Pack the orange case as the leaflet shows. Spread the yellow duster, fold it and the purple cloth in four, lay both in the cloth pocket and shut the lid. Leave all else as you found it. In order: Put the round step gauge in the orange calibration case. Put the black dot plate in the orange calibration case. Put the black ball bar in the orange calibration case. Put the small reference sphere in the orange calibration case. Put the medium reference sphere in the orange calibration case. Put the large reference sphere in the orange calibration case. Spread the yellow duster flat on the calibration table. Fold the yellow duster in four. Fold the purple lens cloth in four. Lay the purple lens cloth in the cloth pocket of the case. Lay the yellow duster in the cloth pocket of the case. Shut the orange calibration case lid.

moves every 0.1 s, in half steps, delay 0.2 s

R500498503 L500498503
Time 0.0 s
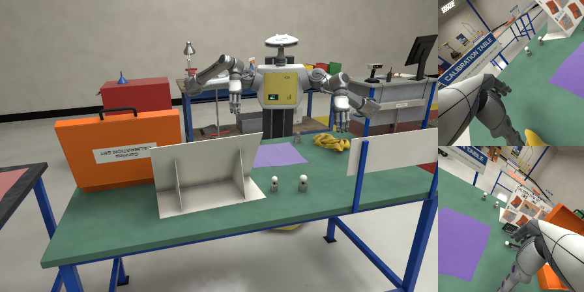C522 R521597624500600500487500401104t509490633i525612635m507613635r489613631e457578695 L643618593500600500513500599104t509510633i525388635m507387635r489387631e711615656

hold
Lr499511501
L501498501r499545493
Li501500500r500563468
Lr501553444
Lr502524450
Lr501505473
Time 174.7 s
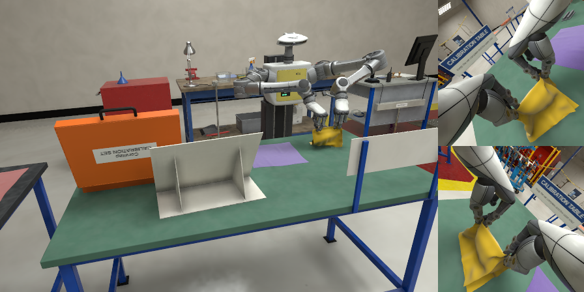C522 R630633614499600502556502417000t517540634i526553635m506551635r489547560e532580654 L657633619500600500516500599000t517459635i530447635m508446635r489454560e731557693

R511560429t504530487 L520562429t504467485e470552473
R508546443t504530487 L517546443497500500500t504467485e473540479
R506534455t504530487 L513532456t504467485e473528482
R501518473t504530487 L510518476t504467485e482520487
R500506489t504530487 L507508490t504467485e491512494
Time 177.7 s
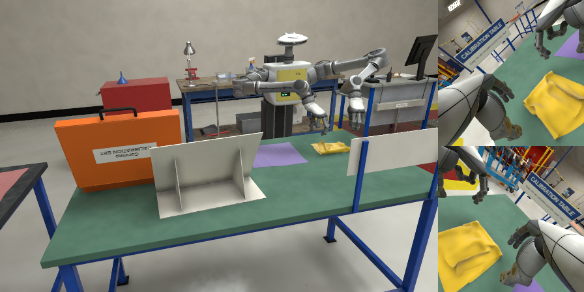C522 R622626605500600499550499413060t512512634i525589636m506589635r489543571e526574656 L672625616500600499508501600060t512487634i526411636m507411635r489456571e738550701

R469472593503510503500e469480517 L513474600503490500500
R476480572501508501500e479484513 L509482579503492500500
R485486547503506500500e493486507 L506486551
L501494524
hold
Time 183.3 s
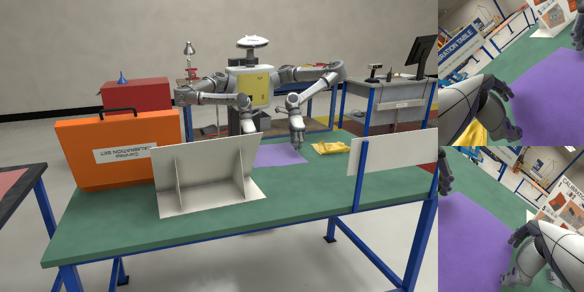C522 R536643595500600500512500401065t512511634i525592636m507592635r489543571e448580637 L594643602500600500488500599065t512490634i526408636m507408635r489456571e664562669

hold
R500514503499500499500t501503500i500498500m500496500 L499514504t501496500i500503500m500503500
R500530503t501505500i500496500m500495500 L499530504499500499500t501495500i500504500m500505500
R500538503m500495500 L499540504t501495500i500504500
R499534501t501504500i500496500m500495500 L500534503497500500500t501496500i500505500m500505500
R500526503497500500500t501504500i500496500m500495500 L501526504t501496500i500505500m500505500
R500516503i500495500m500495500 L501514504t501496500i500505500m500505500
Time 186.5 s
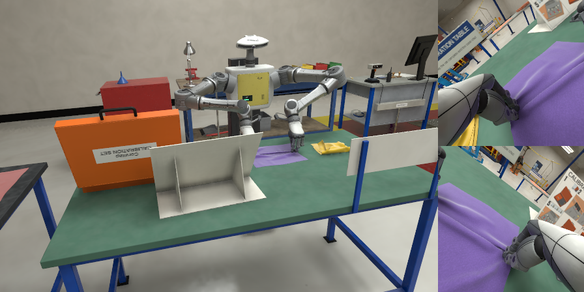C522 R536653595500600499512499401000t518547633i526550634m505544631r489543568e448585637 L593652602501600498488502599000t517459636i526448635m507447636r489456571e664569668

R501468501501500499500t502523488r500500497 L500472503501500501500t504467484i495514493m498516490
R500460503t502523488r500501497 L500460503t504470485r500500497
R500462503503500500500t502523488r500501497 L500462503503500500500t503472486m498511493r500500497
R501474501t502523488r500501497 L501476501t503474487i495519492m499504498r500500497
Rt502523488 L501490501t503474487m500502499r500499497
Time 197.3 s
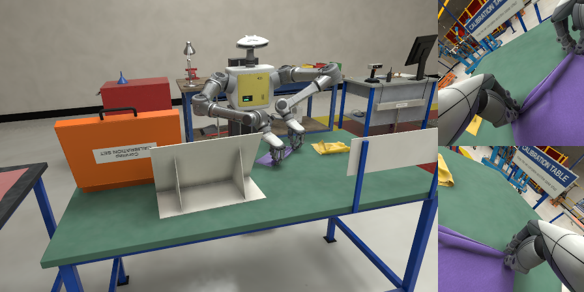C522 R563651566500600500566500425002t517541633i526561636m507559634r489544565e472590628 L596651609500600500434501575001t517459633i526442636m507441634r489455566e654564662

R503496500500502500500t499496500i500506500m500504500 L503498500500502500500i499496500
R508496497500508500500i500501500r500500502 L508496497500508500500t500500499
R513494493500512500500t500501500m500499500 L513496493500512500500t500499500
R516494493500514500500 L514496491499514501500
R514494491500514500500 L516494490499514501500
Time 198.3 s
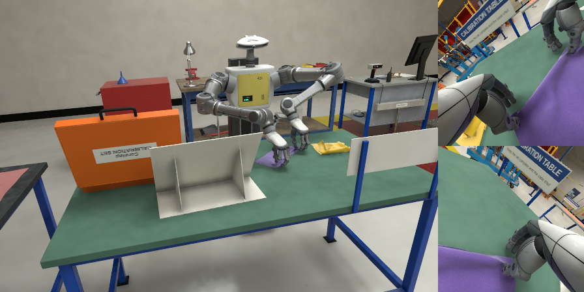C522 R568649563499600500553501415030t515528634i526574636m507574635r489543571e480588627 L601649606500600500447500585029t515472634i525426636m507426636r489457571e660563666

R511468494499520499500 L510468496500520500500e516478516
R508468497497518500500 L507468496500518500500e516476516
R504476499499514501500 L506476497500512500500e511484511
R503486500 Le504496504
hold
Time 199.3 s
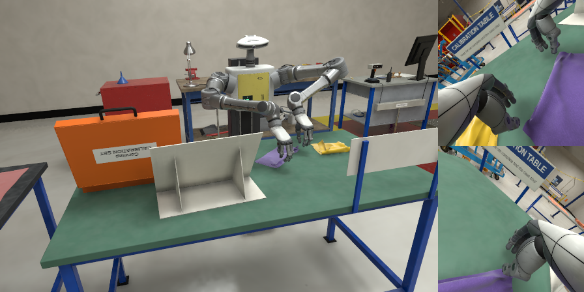C522 R571642560499600500537500407030t515528634i526574636m507574635r489543571e485582626 L604642603500600500462500593029t515472634i525426636m507426636r489457571e665557671

R456484558t499492500i500508500m500508500 L479482490499528501500t499508500i500492500m500493500
R446478571500496497500t498490500i500510500m500510500 L475478489499534501500t498510500i500490500m500490500
R441476579501496496500t498489500i500511500m500511500 L472476486500540503500t498511500i500489500m500489500e501488504
R441478579m500508500 L473478485500542503500t499509500i500492500m500491500e501486504
R442480578504498499500 L473478485500542503500
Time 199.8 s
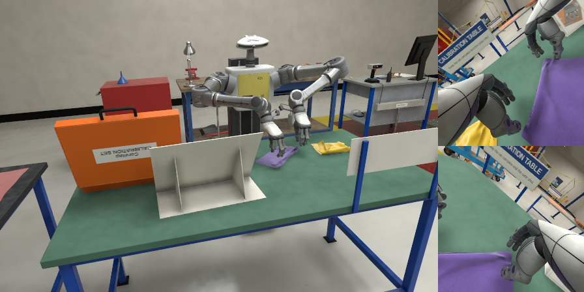C522 R561639574502600499539499408052t513517634i526585636m507585635r489543571e468579629 L598639600499600500487500599051t513482635i525415636m507416636r489457571e666556672

R449482574504500499500 L473482485500540503500
R463486565504506499500 L474486483500540503500
R479492552503512497500 L474492483500542503500
R499498538503520497500 L477500483500542506500
R513504530503526497500 L479506482500540506500e477490486
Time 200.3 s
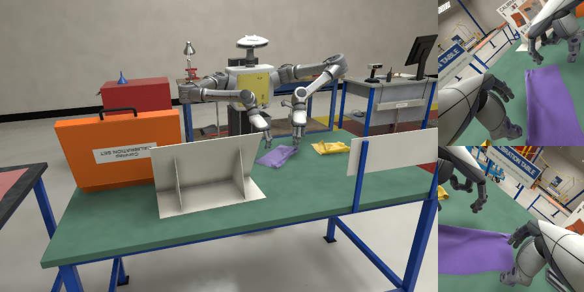C522 R550635591504600501535499406061t512513634i526589636m507589635r489543571e453575634 L591635596498600501524500597061t512488634i525411636m507410636r489457571e665553672

R523506525501530499500 L479508482501540504500e467484482
R524508524501530499500 L479508482503540503500e458478477
R523508523500530497500 L477508483501540504500e450476476
R523510523500530497500 L479506482500540503500e453492473
R524514518500532497500 L477512486500540503500e472526475
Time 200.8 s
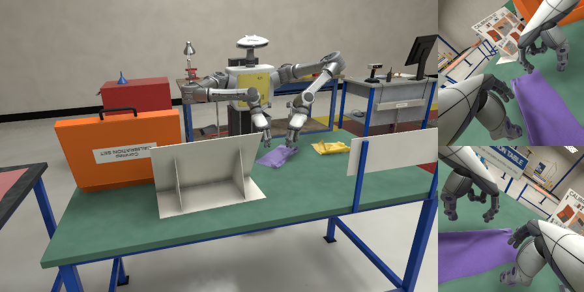C522 R554637596507600501513500401061t512513634i526589636m507589635r489543571e459576632 L586637591495600504554499584061t512488634i525411636m507410636r489457571e660549669

R527518513501536499500 L475518492501542501500
R528520508500536500500 L475520497501540501500
R527520507500534500500 L477520500501538501500
R520514506499528499500 L479516501501532501500
R514510506499520499500 L484510501501522501500
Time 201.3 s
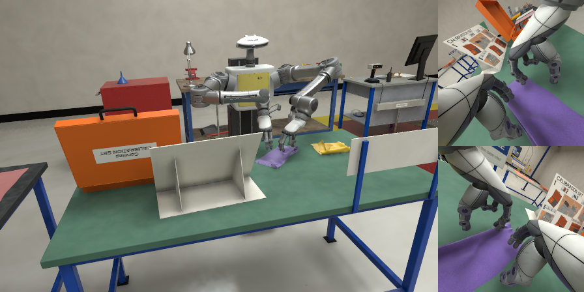C522 R561642599509600498481500402061t512513634i526589636m507589635r489543571e474581627 L579642588495600507582500558061t512488634i525411636m507410636r489457571e654560663

L490504501500512500500
L497500503
R500498503500500500500
hold
R501502501t501504500i500499500m500498500 L500500503t501496500i500501500m500502500
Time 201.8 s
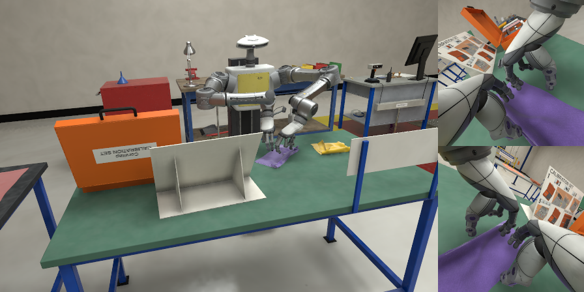C522 R562643600510599497472500404061t512513634i526589636m507589635r489543571e478582626 L577643588495600508587500548061t512488634i525411636m507410636r489457571e652566661

R501514501t501507500i500495500m500495500 L501514501t501493500i500505500m500505500
R501530501499500501500 L503530503m500505500
R500538503t501505500i500495500m500495500 L503538503500500503500t501495500i500505500m500506500e494530494
R500536503t501504500i500495500m500495500 L500536503t501496500i500505500m500506500
R499524501t501504500i500495500m500495500 L500526503t501496500i500505500m500506500
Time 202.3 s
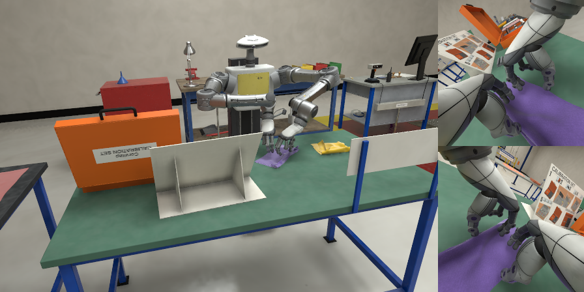C522 R563649600509600497472500404049t513519634i526584636m507584635r489543571e479585626 L578648588495600508587501549049t513481634i525416636m507416636r489457571e652569661

R499514501497500500500t501504500i500494500m500495500 L500514503500498500500t501496500i500506500m500506500
R500506503t501504500i500494500m500495500 L500508503t501496500i500506500m500506500
Rt501504500i500494500m500495500 Lt501496500i500506500m500506500
R500504500t501504500i500494500m500495500 Lt501496500i500506500m500506500
Rt501505500i500494500m500495500 Lt501496500i500506500m500506500
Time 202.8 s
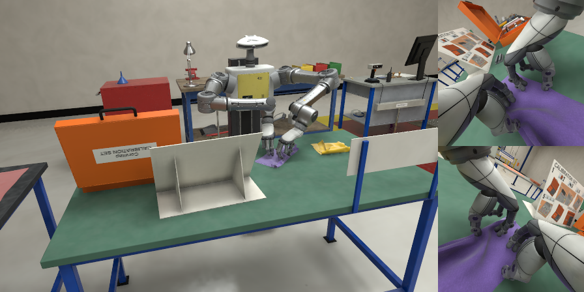C522 R563652600509599496472498404036t514524634i526575636m507577635r489543571e479587627 L578652588494599508587501549033t514475634i525425636m507425636r489457571e652571660

Rt501505500i500494500m500495500 Lt501495500i500506500m500506500
Rt501505500i500494500m500495500 Lt501495500i500506500m500506500
Rt501506500i500494500m500495500 Lt501495500i500506500m499506500
Rt501506500i500494500m500494500 L503502503500500500500t501495500i500506500m499507500
Rt501506500i500494500m500494500 Lt501495500i500506500m499507499
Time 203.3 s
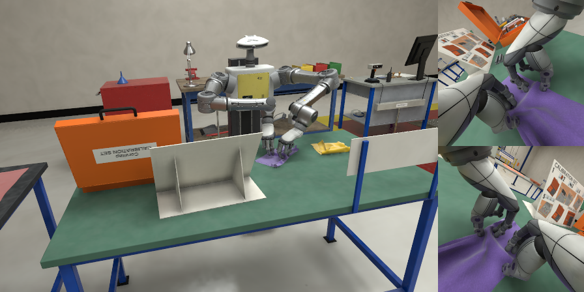C522 R563652600509599496472498404025t515528635i526567636m507572636r489543571e479587627 L577652588494599508587502549021t515469634i525433636m508431636r489457571e652571660

Rt501506500i500494500m499494500 Lt501495500i500507500m500507499
Rt501506500i500493500m499499500 Lt501495500i500507500m500502499
Rt501506499i500493499m499500499 Lt501495500i500507499
Rt501506499i500492498 Lt501495500i500508498
R499504504t501506500 Lt501495500
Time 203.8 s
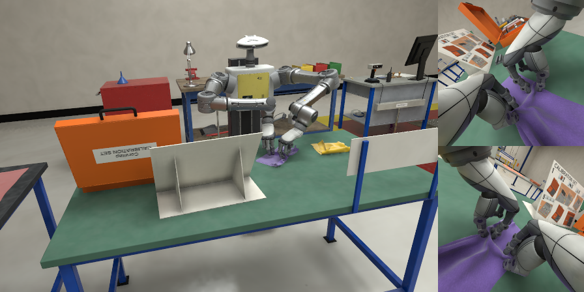C522 R563652599509599495472498404011t516536635i526559637m507568636r489543571e479587627 L577652588493599508587502549007t516463635i526443636m507435636r489457571e652571661

Ri499495499 Lt501494500
Rt501505500 Lt501494499
Rt501507499 Lt501497499i499501500
Rt501506499 Lt502486495i497507497m499507497r500500499
Rt502514495i497493497m500495498r500500499 Lt503475490i496512495m499512495r500500497
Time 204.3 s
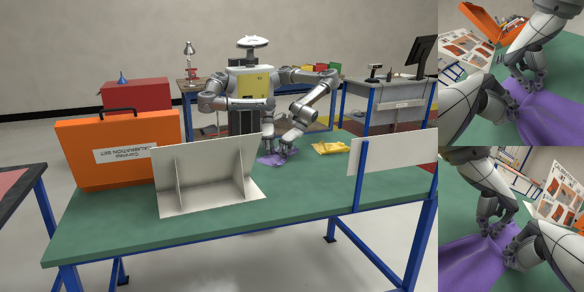C522 R563652600509599496472498404005t517540635i527554636m507568635r489543571e479587627 L578652588494599508587502549002t517459635i527446636m507435636r489457571e652571661

Rt503525490i496487495m500490496r500500497 Lt504467485i495515493m499515493
Rt504532485i494483492m499486494 Lt504467485r500500497
R499500501t504531486m499490496r500500497 L501498504t504467485r500500497
R500484503501500501500t503528486r500500497 L501484504t504467485r500500497
R500466503503500500500t503528487r500500497 L500468503501502499500t504467485i494515493r500499497
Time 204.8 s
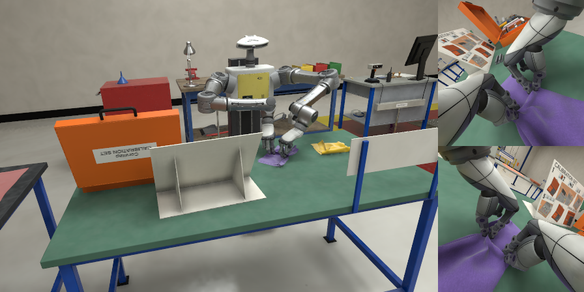C522 R563652600509599496472498404000t518546634i529555636m506559632r489544569e479587627 L578652588494599508587501549000t517459635i527447635m506443633r489457568e652571661

R500456503503498500500t503527487r500500497 L500456503t504467485r500499497
R499460501t503527487r500501497 L500458503t504467485r500499497
R499476501t503526487r500501497 L499474501t504467485i497517492r500499497
Rt503526487r500501497 Lt504467485m500505498
Rt503526487 Lt504468485i497518492r500499498
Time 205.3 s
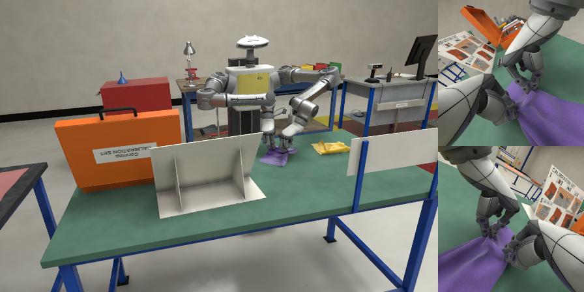C522 R563645600509600497472500404000t518548633i529557636m506559632r489544564e479583626 L578644588494599509588501548000t517458635i523446635m506446631r489455563e653568661

Rt503526487r500501498 Lt504469486r500498499
Rt503526487 Lt504469486
Rt503526487r500501499 Lt504469485
R500486503500496500500t503526487 L501486504500500497500t504469485
R499470501499492499500t503526487r500501500 L501470504500498497500t504469485e496478501
R497458500499490499500t503526487 L501458504t504469485e496470501
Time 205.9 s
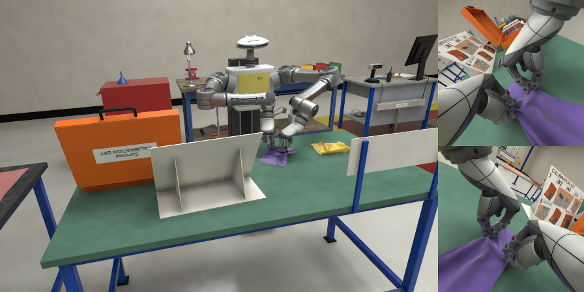C522 R563644600509600497473500404000t518548633i529556636m506559632r489546561e479582626 L578644588494599509588501548000t517456635i526445636m507445632r489453560e653567661

R497458500501490499500t503526487e486486503 L500456506499498499500t504469485e500478503
R497468500t503526487e490492501 L501468504500498500500t504469485e500486503
R499484501500496500500t503526487e497500500 L500484503500498500500t504469485e497500497
Rt503526487 L500496500t504469485e494508494
Rt503526487 Lt504469485
